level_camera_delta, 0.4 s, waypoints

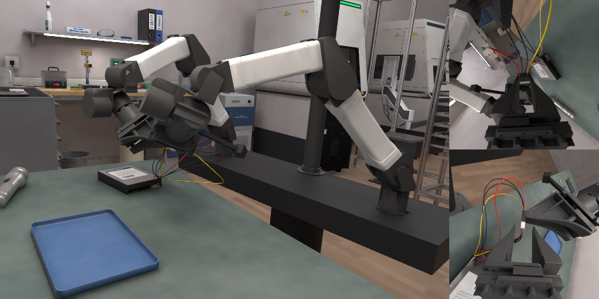R -118 175 815, 63 55 -55, -19 -58 -80, 34. L -84 181 793, -40 43 81, -19 82 -54, 22. Camera 312, 1 23 97, 100 -6 0

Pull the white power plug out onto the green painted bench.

R500502500500500499498 L500500500500500500490
